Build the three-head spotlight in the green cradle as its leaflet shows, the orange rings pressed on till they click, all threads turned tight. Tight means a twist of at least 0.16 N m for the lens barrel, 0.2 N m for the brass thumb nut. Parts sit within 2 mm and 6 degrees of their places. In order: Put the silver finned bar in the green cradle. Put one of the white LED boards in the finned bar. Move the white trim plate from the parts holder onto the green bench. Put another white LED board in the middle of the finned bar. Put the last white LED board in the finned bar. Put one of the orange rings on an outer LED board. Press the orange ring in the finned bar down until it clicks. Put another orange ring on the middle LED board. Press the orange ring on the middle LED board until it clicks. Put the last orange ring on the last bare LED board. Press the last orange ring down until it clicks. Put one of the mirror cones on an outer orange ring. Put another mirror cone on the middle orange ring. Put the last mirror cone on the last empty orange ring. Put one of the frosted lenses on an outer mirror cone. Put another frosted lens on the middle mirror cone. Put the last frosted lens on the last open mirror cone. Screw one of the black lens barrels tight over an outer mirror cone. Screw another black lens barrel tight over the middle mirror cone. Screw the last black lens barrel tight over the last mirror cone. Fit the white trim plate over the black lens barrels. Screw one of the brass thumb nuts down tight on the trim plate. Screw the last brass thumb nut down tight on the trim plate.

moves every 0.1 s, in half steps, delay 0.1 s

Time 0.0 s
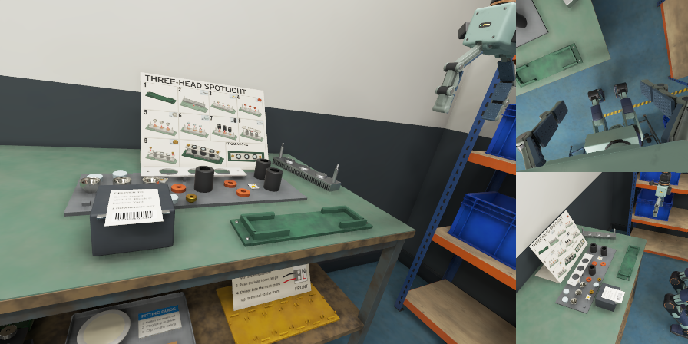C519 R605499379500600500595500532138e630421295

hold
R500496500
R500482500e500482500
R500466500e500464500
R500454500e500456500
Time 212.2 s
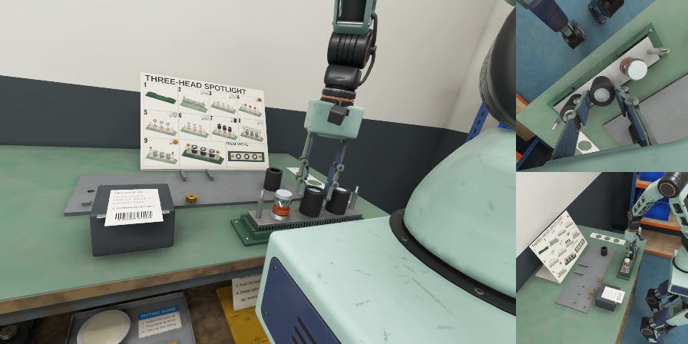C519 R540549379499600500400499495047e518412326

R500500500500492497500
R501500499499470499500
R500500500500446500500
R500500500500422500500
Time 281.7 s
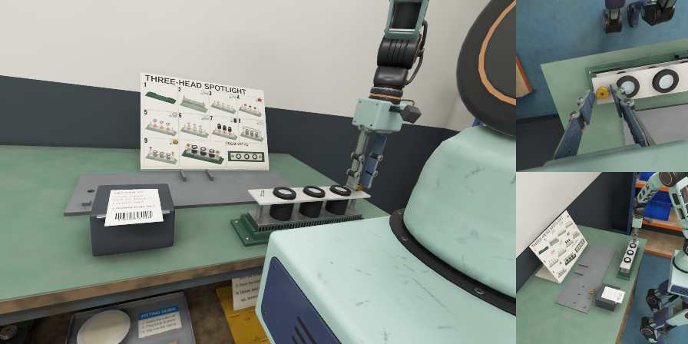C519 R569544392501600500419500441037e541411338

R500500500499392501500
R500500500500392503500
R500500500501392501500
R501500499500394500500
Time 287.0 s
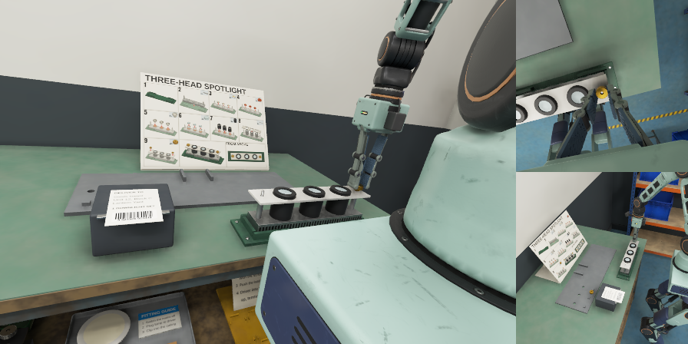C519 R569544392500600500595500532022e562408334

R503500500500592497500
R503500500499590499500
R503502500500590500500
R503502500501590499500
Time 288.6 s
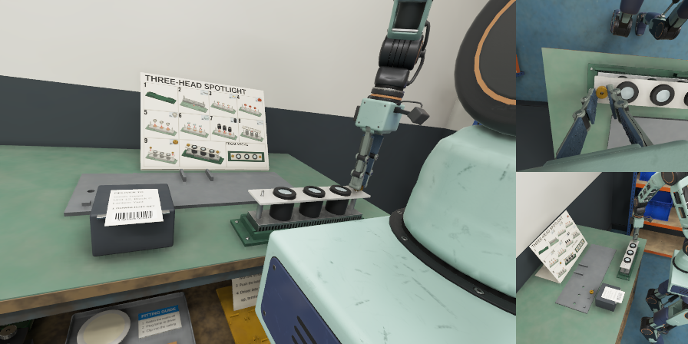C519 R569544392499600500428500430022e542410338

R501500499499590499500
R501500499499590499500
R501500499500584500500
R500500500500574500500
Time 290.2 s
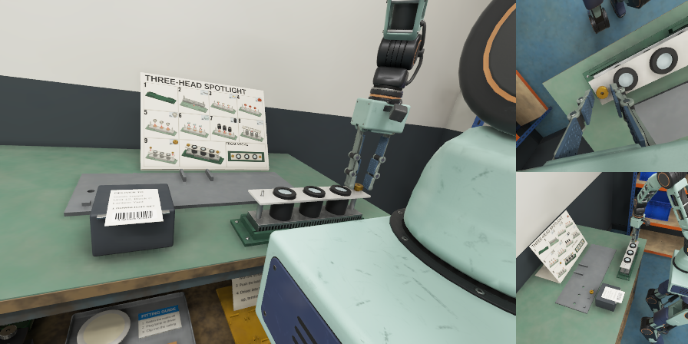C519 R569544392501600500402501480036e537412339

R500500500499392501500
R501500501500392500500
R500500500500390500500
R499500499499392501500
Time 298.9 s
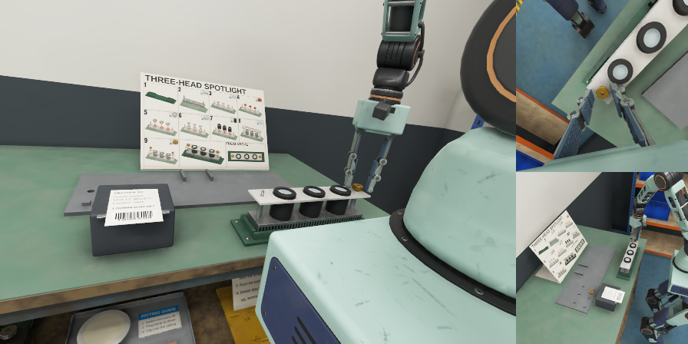C519 R569545392500600500402500517037e533414340

R499500499499394501500
R500500500499390501500
R500500500500390500500
R500500500500392500500
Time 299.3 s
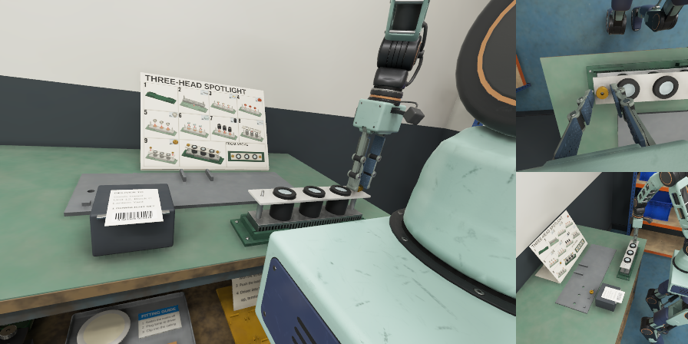C519 R569544392500600500426500433036e541411338

R500500497499394501500
R500500500499394501500
R500500500501392501500
R500500500501392501500
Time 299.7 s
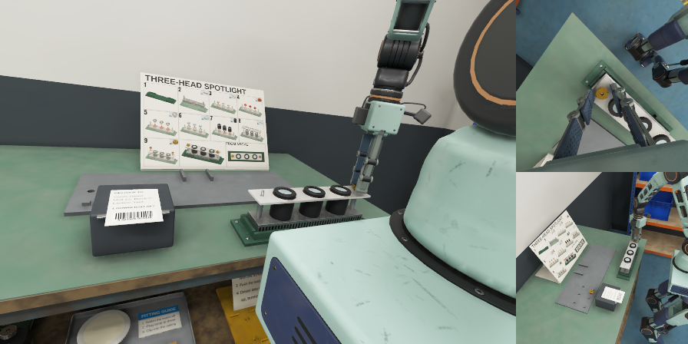C519 R569544392500600500498500400037e547410337

R500500500500392500500
R499500501499392501500
R500500500499392501500
R501500501500392500500
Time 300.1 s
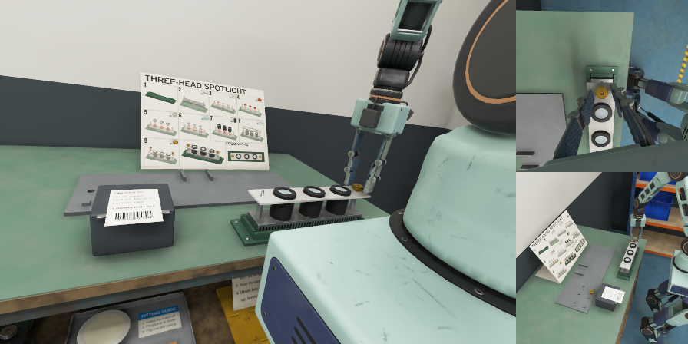C519 R569544392500600500572500431037e553409336

R500500500500392500500
R500500500500392500500
R501500499499392501500
R500500497499392501500
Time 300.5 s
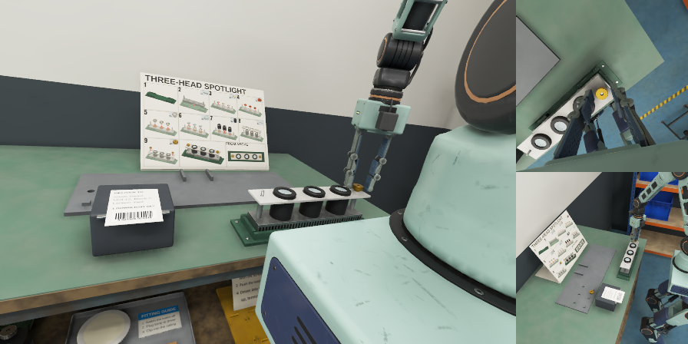C519 R569544392500600500600500507037e558409335

R499502499500392500500
R500500500500392500500
R500500500500392500500
R500502500499392501500e534502496
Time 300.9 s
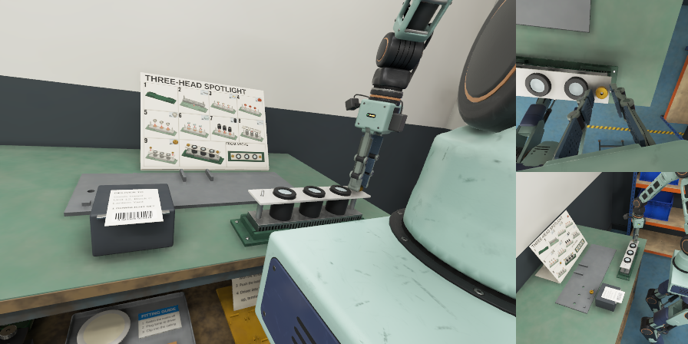C519 R569544392500600500570500571036e564409334

R500500500500392500500
R501500501500392500500
R499500499500392500500
R500500500500392503500
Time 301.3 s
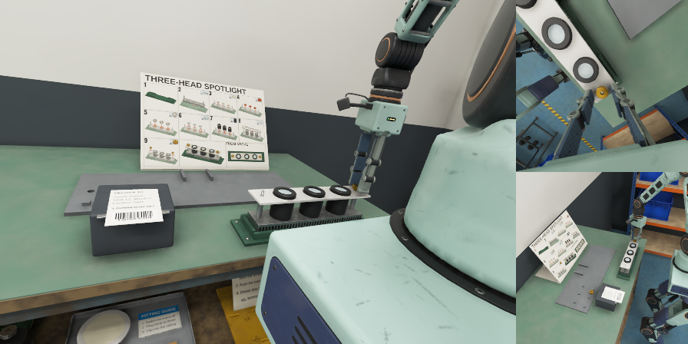C519 R569544392501600500485500599037e570409333

R500500500499392501500
R501500501500392500500
R499500501501394501500
R500500500501394501500
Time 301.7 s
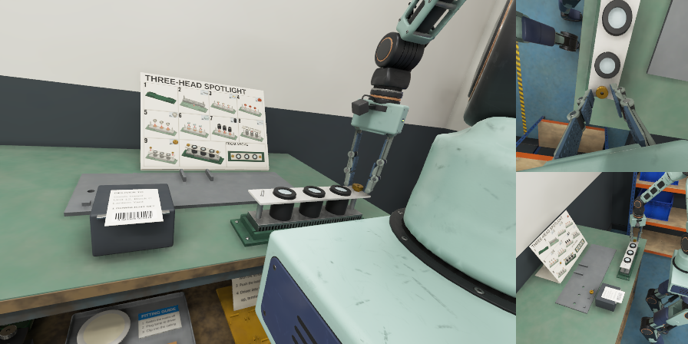C519 R569544392501600500423501564037e577411332

R500500500500410500500
R499502499500432500475e533512497
R500502500500460500500
R500502497499484501500e520510498
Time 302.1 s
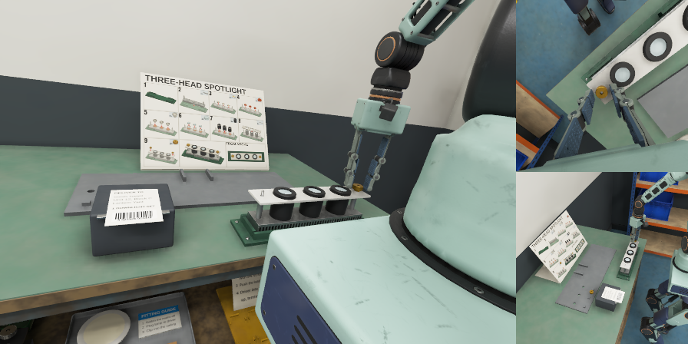C519 R569544392500600500400500498031e584413331

hold
hold
hold
R500500500500516500500
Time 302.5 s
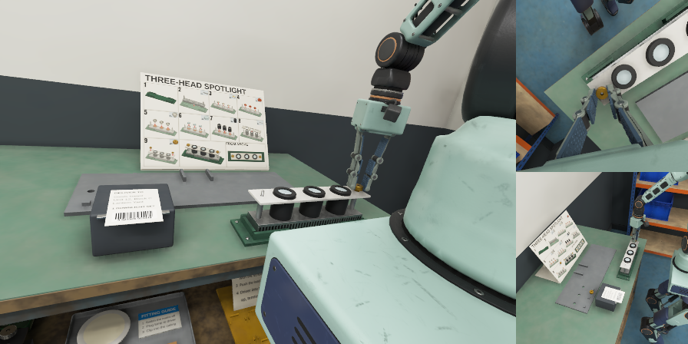C519 R569545392500600500400500494022e586414331

R500500500500542500500
R500500500500566500500
R500500500500582500500
R500500500501590499500
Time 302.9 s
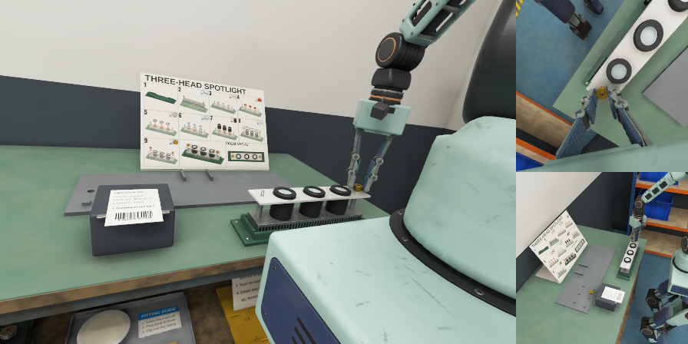C519 R569545392500600500405500531022e583413331

R500500500500590497500
R500500500499590499500
R500500500500590500500
R500500500500592500500
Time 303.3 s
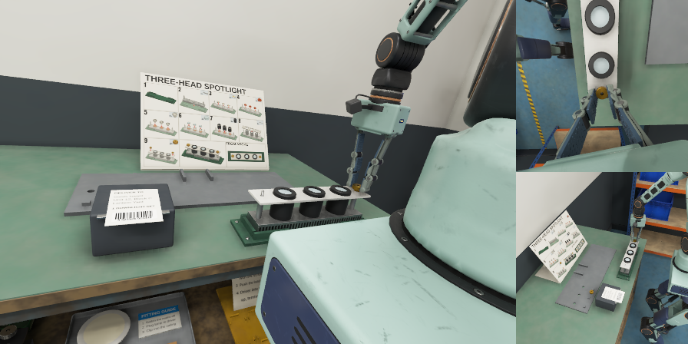C519 R569545392500600500446500584022e577411332

R501500501500590500500
R501500499500590500500
R501500499500590500500
R501500499500592500500
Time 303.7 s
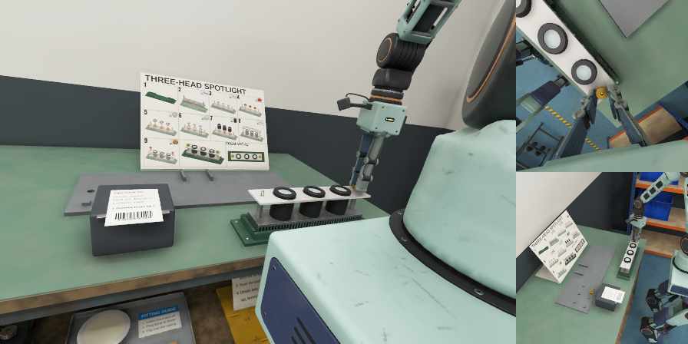C519 R569545392499600500512500599022e571410332

R501500499500590500500
R501500499500590500500
R501500499500592500500
R501500499500592500500
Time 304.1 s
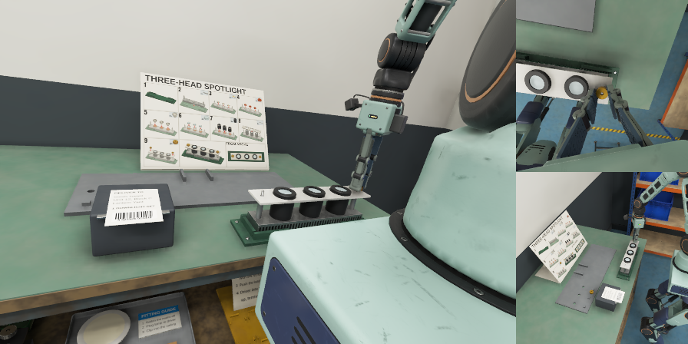C519 R569545392499600501573500569022e566409333

R501500499499592499500
R501500499500592500500
R501500499500590500500
R501500499500590500500
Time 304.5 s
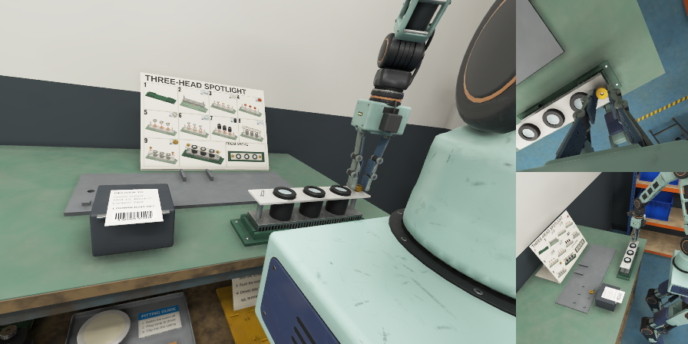C519 R569545392500600501599500514022e561409334

R503500500500590500500
R503500500500590500500
R501500499500592500500
R501500499501590499500
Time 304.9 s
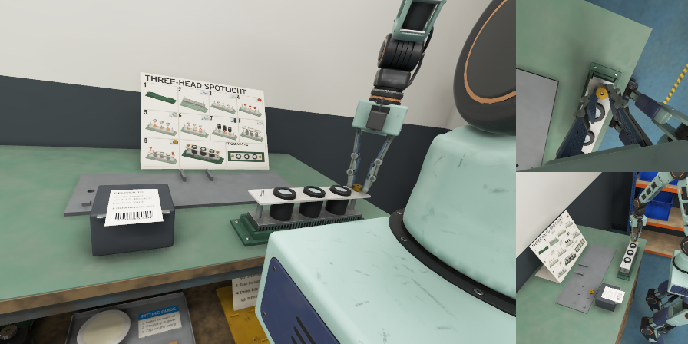C519 R569545392500600501581501441022e556409335

R503500500500590497500
R503500500500590500500
R503500500500590500500
R503500500500590500500
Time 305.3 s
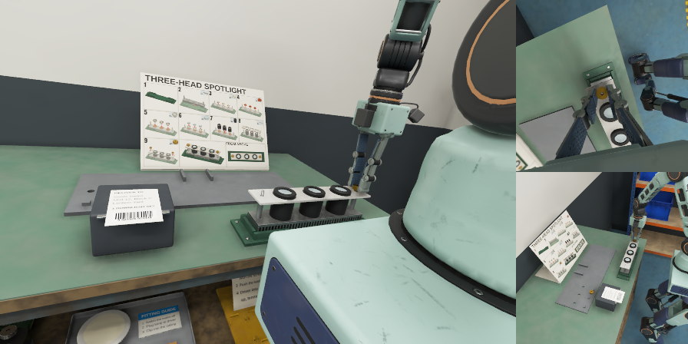C519 R569545392501600501532501405022e551409336

R501500499499592499500
R501500499499592499500
R501500499501590499500
R503500500501592499500
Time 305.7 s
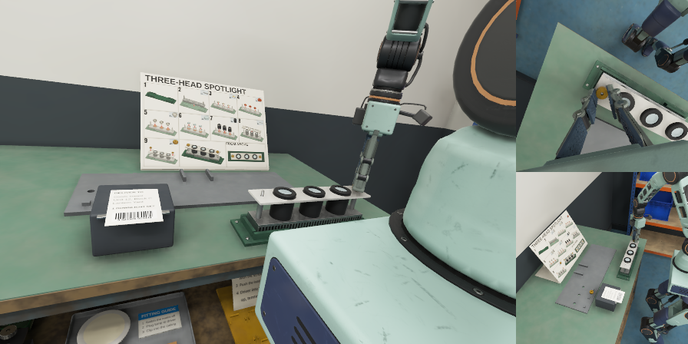C519 R569545392501600500456500410022e545410337

R501500501500582500500
R500500500500484500500
hold
hold
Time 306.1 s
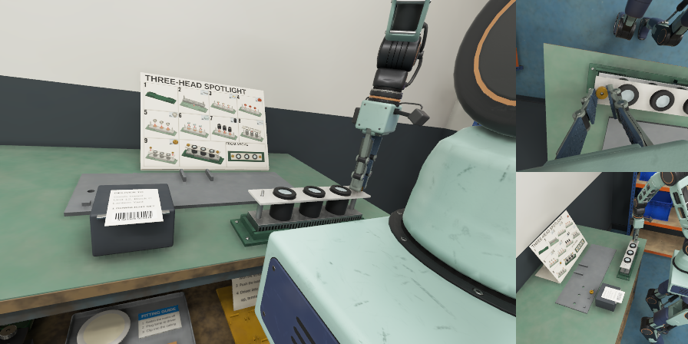C519 R569545392500600500440500420022e542411338

hold
hold
R500500500500512500500
R500500500500522500500
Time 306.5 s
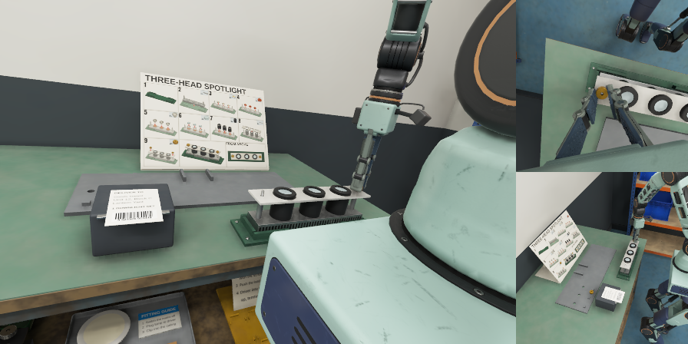C519 R569545392500600500440500420022e543411338

R500500500500528500500
R500500500500528500500
R500500500500520500500
hold
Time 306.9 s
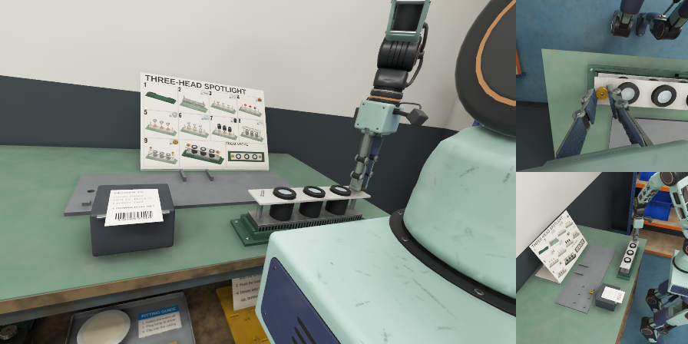C519 R569545392500600500427500432023e542411338

hold
R500500500500502500511
hold
hold
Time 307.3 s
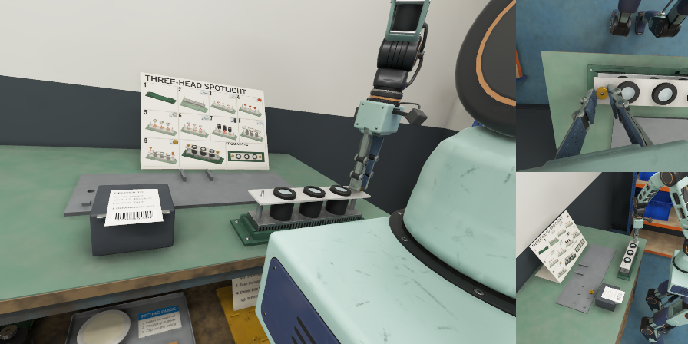C519 R569545392500600500425500433029e541411338

hold
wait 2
R494480500500496500500
R485464498500484500500
R455472498500452500500
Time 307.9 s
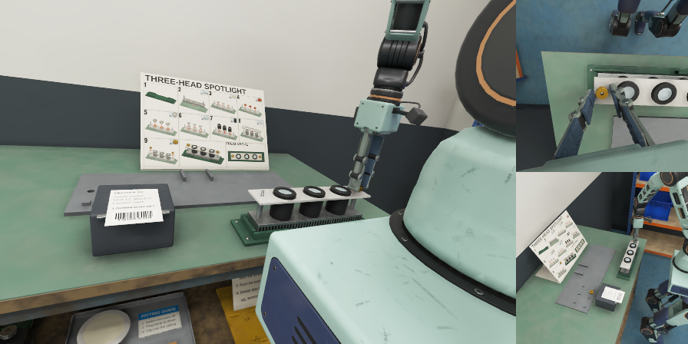C519 R569543392500600500426500433034e541410337

R424492496500422500500
R407500496500406500500
R401500492499398499500
R400500494500398500500
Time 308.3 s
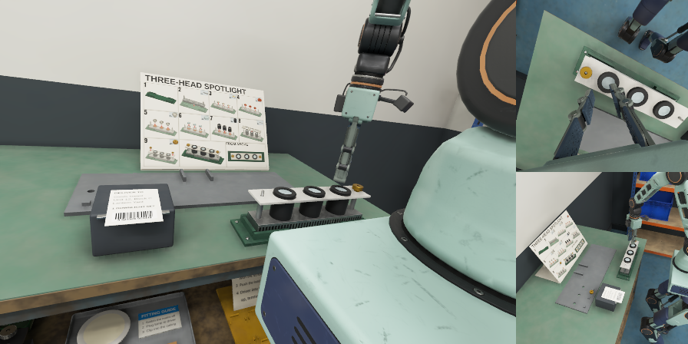C519 R554540391500600501469501405034e540407330

R400502494499398501500
R403500494499398501500
R401500495499398501500
R401500495499400501500
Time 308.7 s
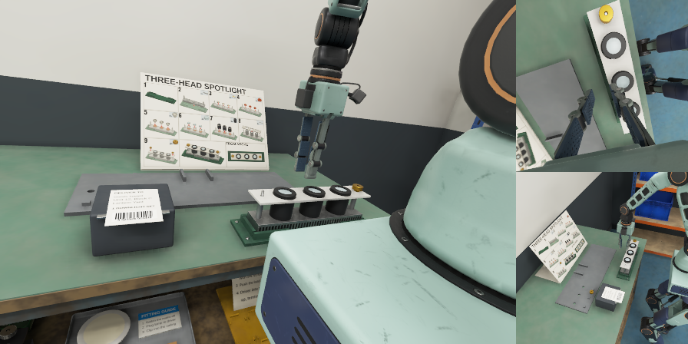C519 R532540389501600501546500411034e537407328

R400502494499398501500
R401502492499398501500
R403500494499398501500
R401500495499398501500
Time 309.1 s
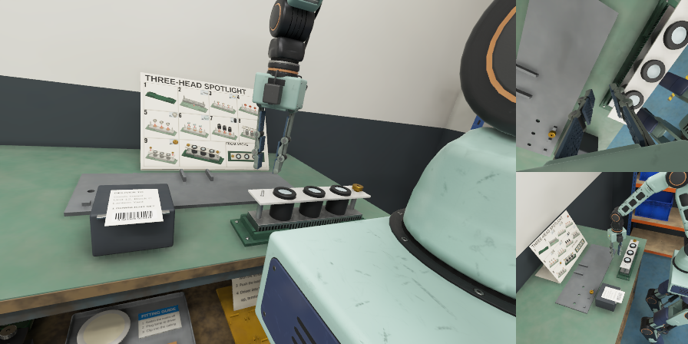C519 R513540388501600500592499461034e533408330

R400500494499400501500
R401502490499398501500
R402502487500398503500
R402500484500398503500
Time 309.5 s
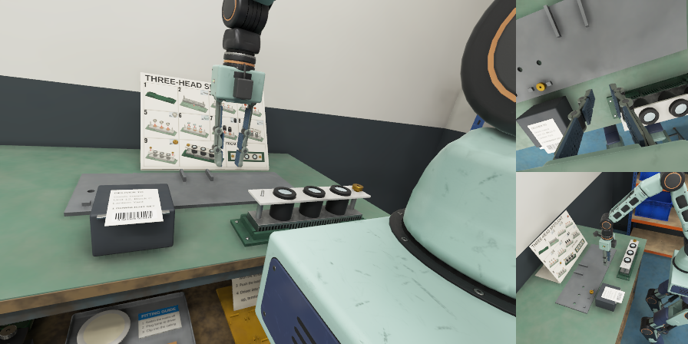C519 R491540386501600500593499537034e528412334

R402500481500398500500
R402500478500398500500
R402502478499398501500
R406506477499400501500
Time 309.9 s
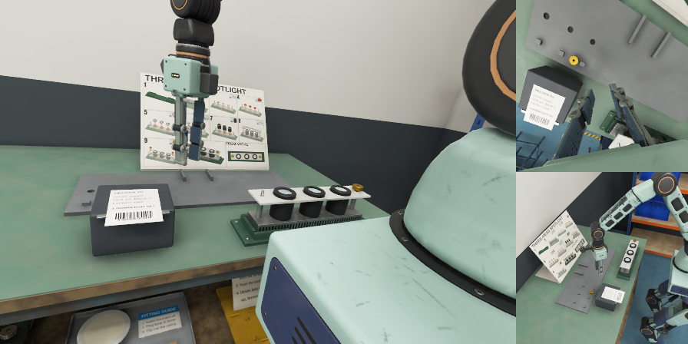C519 R469540382501600500539499592034e521417339

R413518479500406503500
R434544484500432503500
R464568493501462501500
R486570497501484501500
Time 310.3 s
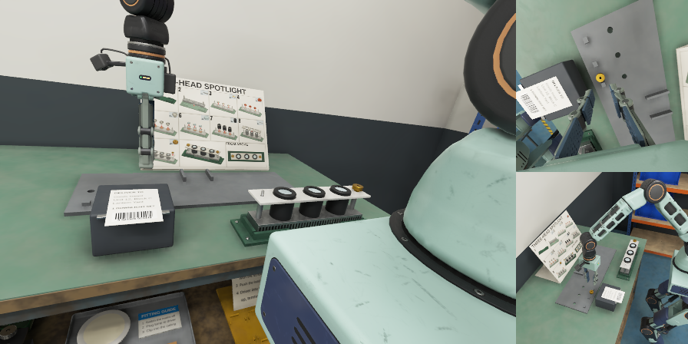C519 R448545377501600500465500594034e513426345

R499556499
R503530500
hold
R500498500500500500500
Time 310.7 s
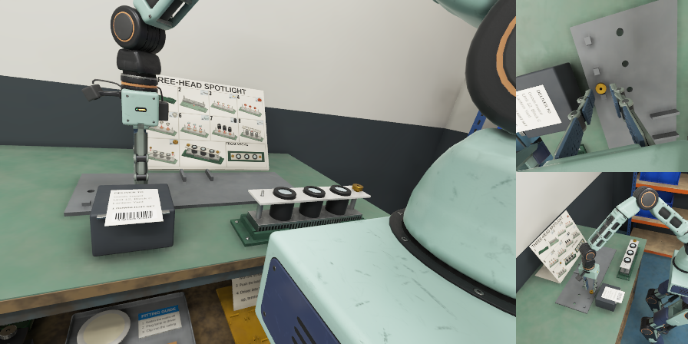C519 R446557376501600500458500591034e509432349

hold
hold
R501514499
R504526496499500501500
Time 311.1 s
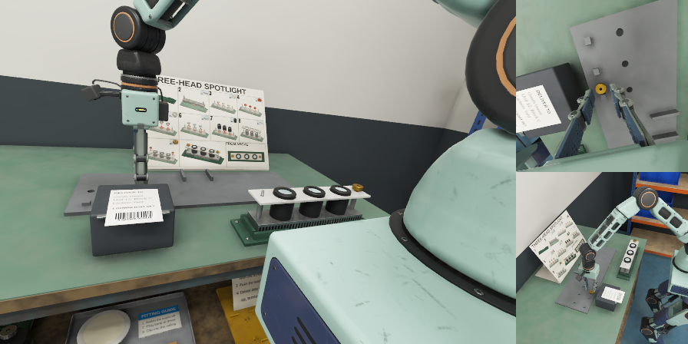C519 R446557376501600500458500591034e509432349

R503530497
R500526500
R499516499
hold
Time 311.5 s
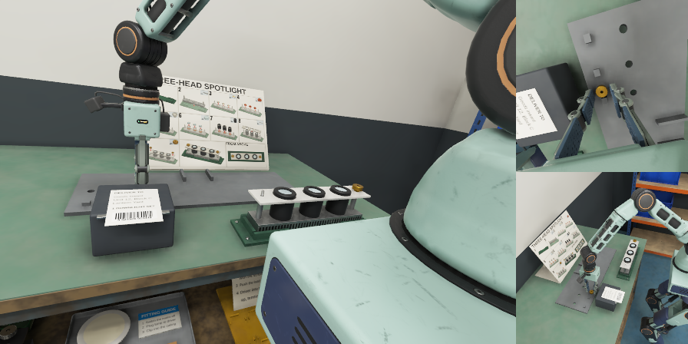C519 R447562376500600499458501591034e508435350

hold
R501500501501500501478
hold
hold
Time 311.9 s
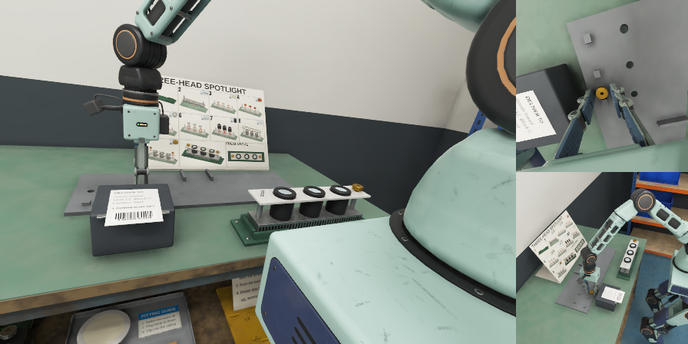C519 R447563376500600500458500591032e508435350

hold
hold
hold
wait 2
R500476500
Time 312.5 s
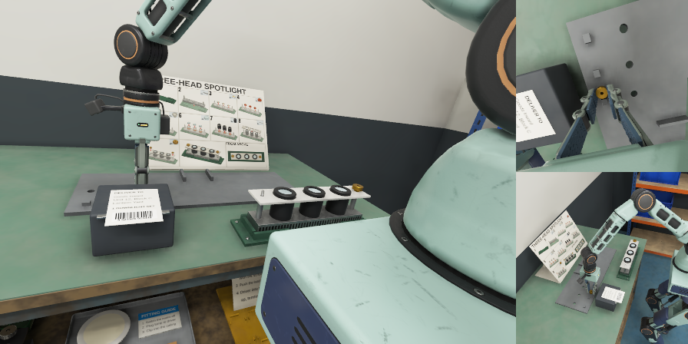C519 R447563376500600500458500591022e508435350

R500448500
R500418500
R504404499499496499500
R526410496499478499500
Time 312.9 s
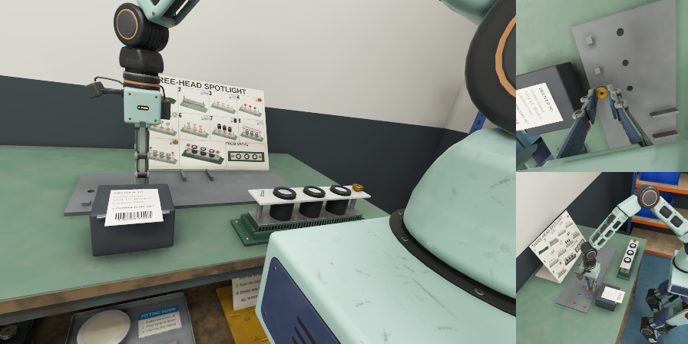C519 R447553376499600500458499591022e511429347

R550430492499458499500
R570456491500444500500e570462491
R577480489499438499500e570468496
R578490488499436499500e564472493
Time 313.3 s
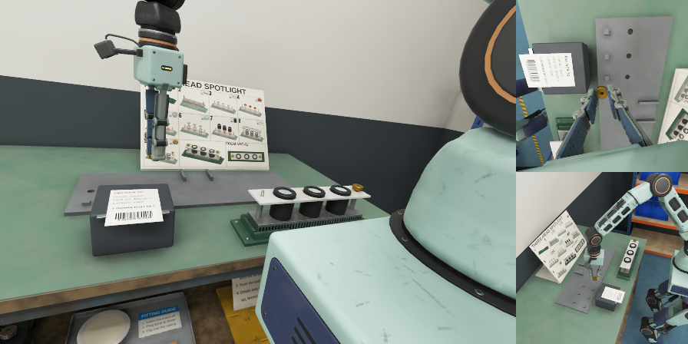C519 R454537375499600501439499579022e524419343

R578490488497434500500e561474487
R580490487499434499500e560476483
R581492488499434499500e560478480
R580496487499434499500
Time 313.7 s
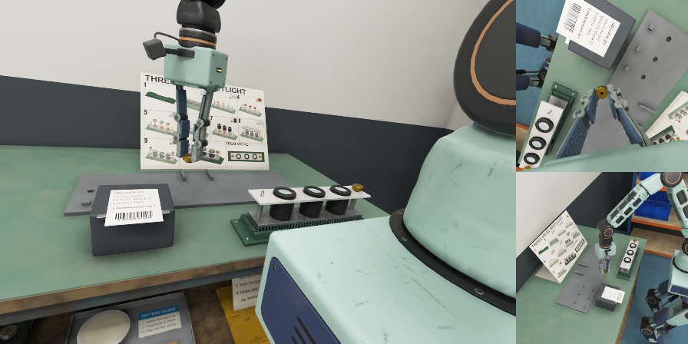C519 R472535372499600500408499540022e538413340

R579498485499434499500
R580502484500434500500
R579506482500434500500
R579510482499436499500
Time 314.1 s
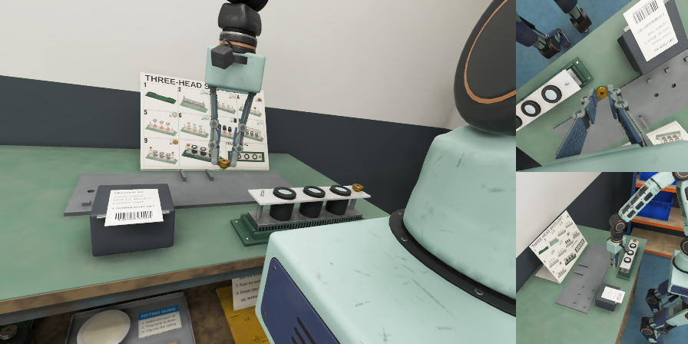C519 R492534369499600500401499484022e551408334

R576512482499436499500
R564512485499444499500e546498485
R549508488499458499500e547504498
R527504494499476499500e532504503
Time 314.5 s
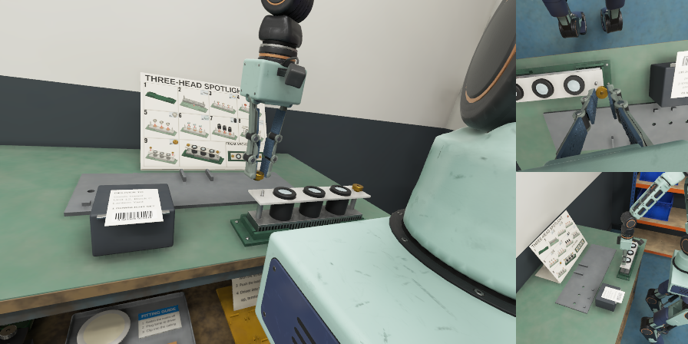C519 R508537366499600500419500441022e561406329

hold
hold
hold
R500500500
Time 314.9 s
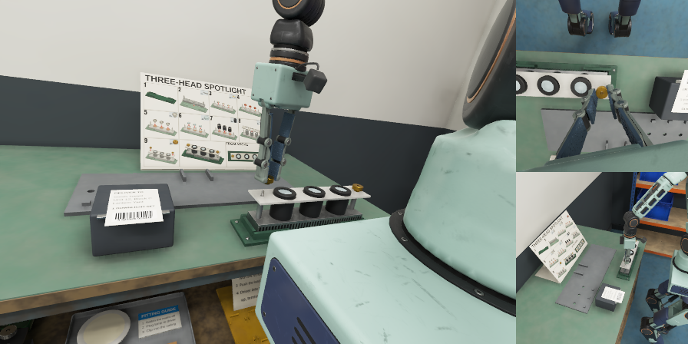C519 R512537365500600500426500433022e565407329

R499504501
R497508503
R497510503
R496510501
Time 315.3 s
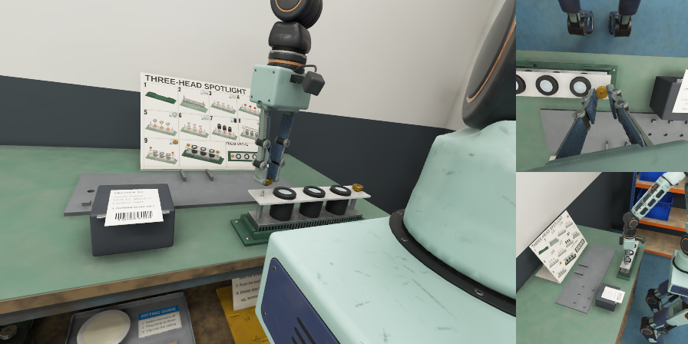C519 R512538365500600500426500433022e565408331

R496510501
R499510501
R500510500
R499510499
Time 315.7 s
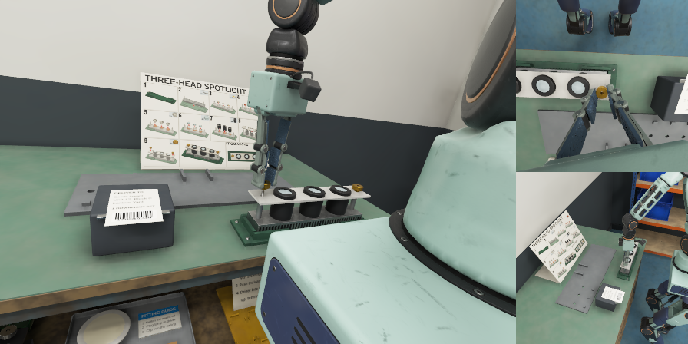C519 R511541365500600500426500433022e564409333

R500512500
R500512500
R500510500
R500510500
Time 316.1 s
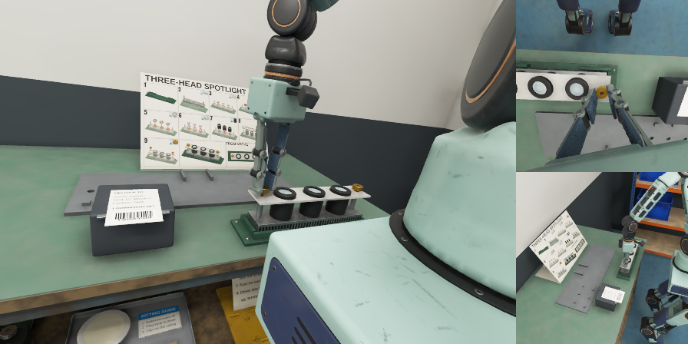C519 R511543365500600500426500433022e564410335

R500500500
hold
hold
hold
hold
